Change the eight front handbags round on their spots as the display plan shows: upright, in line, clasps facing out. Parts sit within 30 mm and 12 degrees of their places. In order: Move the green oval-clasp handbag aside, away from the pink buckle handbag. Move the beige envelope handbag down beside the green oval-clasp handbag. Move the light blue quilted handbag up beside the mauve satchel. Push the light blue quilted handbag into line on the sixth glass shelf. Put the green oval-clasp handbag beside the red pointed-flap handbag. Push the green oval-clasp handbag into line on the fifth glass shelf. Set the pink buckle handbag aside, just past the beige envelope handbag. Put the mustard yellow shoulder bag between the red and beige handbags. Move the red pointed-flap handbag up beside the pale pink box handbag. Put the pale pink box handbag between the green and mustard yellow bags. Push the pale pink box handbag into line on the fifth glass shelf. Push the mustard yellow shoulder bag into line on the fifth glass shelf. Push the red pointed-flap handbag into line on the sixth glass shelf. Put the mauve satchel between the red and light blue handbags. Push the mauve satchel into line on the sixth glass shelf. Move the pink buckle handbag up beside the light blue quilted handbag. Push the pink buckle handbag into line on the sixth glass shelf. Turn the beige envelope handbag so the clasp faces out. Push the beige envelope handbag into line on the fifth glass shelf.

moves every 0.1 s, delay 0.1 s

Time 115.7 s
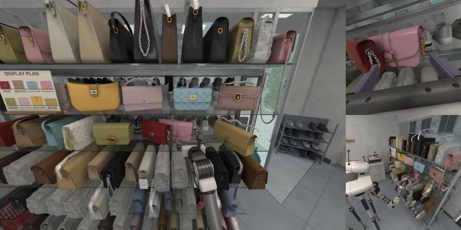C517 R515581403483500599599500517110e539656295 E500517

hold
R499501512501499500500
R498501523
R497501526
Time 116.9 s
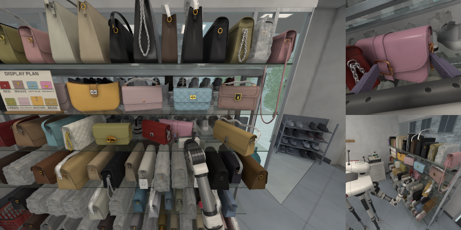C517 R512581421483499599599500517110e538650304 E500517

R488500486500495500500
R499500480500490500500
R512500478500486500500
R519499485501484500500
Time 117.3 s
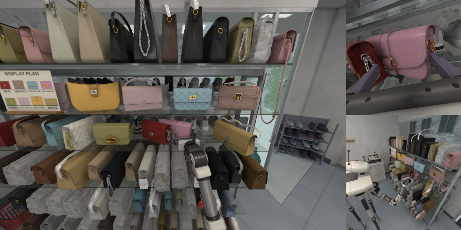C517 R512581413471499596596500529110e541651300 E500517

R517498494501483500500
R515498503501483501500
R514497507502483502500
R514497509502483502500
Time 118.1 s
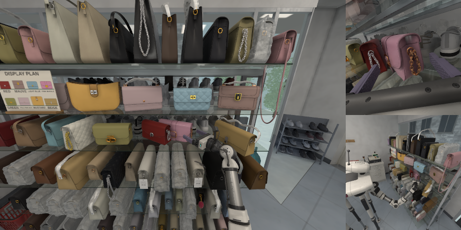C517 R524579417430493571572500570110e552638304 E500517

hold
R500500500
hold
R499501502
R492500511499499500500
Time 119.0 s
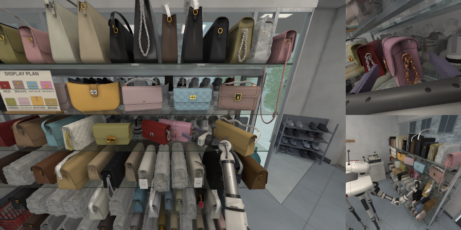C517 R518578425427493569569500573110e549633310 E500517

R476500488
R476500480
R475500480
R472500485
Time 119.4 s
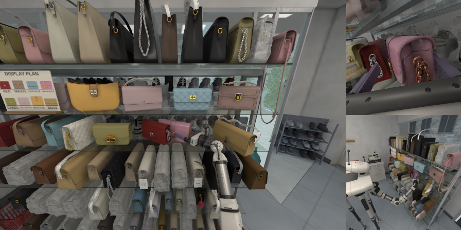C517 R509578422428493569569500572110e548637308 E500517

R473500492
R481500504
R492500514
R498500520
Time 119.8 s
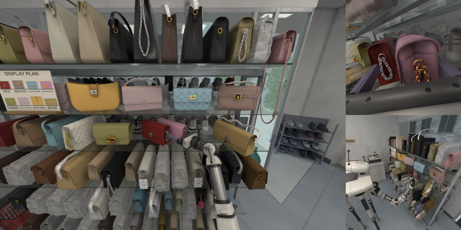C517 R499578419428493569569500572110e545639308 E500517

R500500519
R500500512
hold
hold
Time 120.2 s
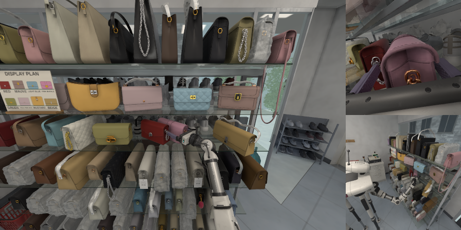C517 R499578425427493568569500573110e544636311 E500517

R500500500500501500460
R500500500500501500460
R500500501500500500460
hold
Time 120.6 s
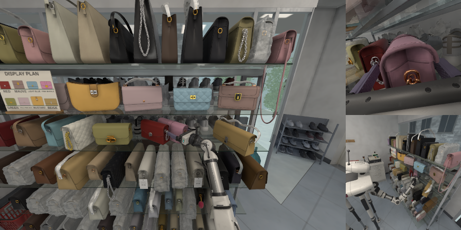C517 R499578425428493569569500572110e544636311 E500517

R500500500500500500460
R500500499500500500460
R499500499500500500460
R499500500500500500490
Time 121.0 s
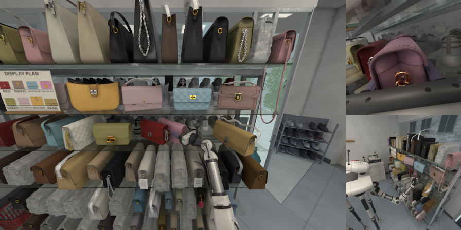C517 R499578425428493569569500572067e544636311 E500517

R500499500500500500490
R500490500502500502490
R500480500504500504500
R500472499505500505500
R500473499505500505500
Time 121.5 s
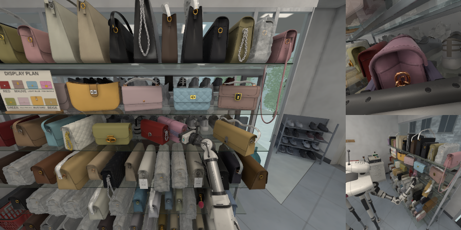C517 R499573425428489569569500572067e544635312 E500517

R501482500
R501492500502500502500
hold
hold
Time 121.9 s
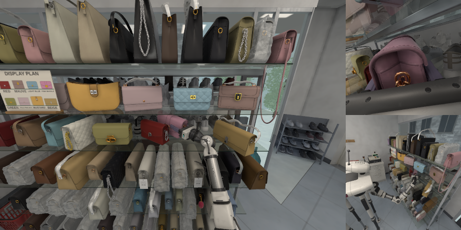C517 R499568425429484568569500572067e544634314 E500517

hold
hold
R512500487500500500500
R525500473499500499500
R533499466499500498500
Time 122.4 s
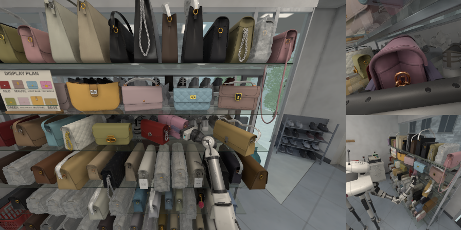C517 R504568420428486568569501572067e547635310 E500517

R532498466499500498500
R531499467499500498500
R530500467498500498500
R529499464498499499500
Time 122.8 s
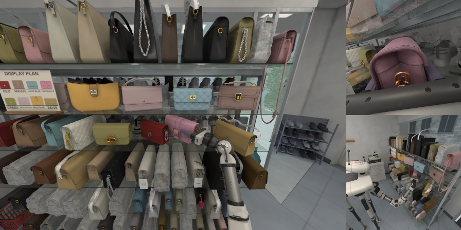C517 R515568408428490569569500572067e552638303 E500517

R525498460499497499500
R517499453500495499500e507512480
R508499447501492500500
R503499444501491501500
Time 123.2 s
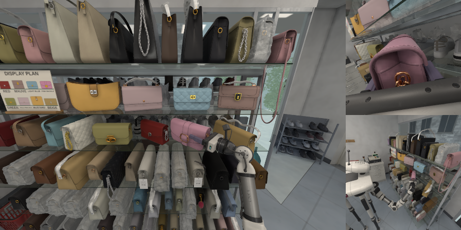C517 R525568388423493564564500577067e558642293 E500517

R502499443501491501500
R502499443500490501500
R501499443500490500500
R501499443501490500500
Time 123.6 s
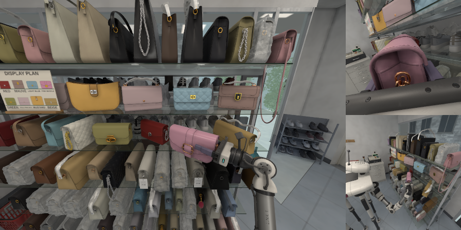C517 R526568367416493554554500584067e559646286 E500517

R502499447501491501500
R501499466
R500499487
hold
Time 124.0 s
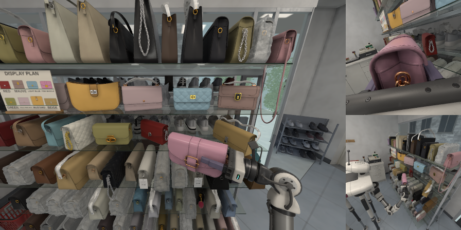C517 R526568350411493546546500589067e559650279 E500517

hold
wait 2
B500498500
B500490500
B500480500
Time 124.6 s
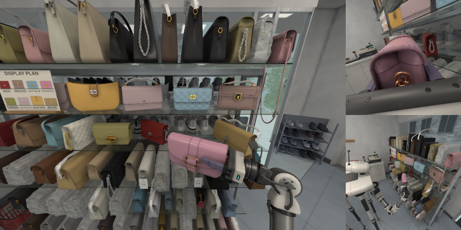C517 R526568350411493546546500589067e559650279 E500517

B501472500
B501469499
B501471499
B500478500
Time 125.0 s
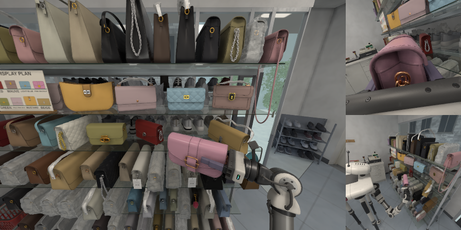C517 R526568350411493546546500589067e559650279 E500517

B500488500
hold
hold
hold
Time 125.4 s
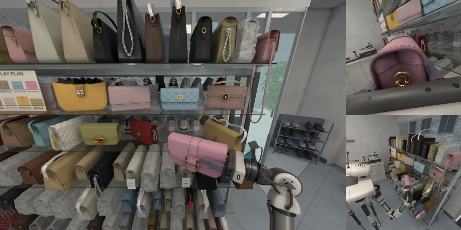C517 R526568350411493546546500589067e559650279 E500517

hold
hold
hold
R503499499
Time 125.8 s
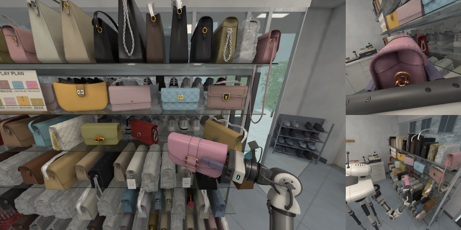C517 R526568350411493546546500589067e559650279 E500517

R522499497500503501500
R543499495500506501500
R555499494501507501500
R555499494501507500500
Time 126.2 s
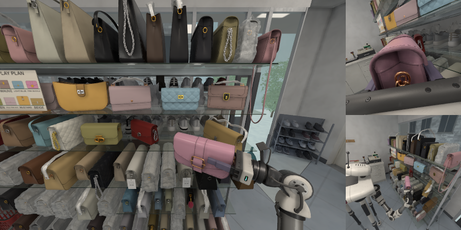C517 R538568349414493550551500586067e562648275 E500517

R554499494500508500500
R554499494500508501500
R555499494500508501500
R555499494501508501500
